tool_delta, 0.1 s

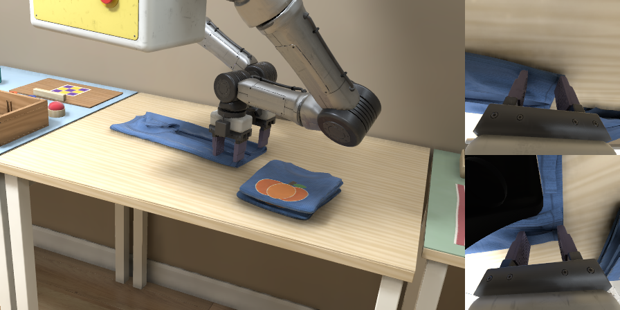R 30 515 1259, 0 100 0, 85 0 -53, 50. L 97 514 1366, 0 100 0, 84 0 -54, 50. Base. Camera 1325, 3 38 92, 100 -8 0

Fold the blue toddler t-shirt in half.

R499499512 L500499505 B500500500
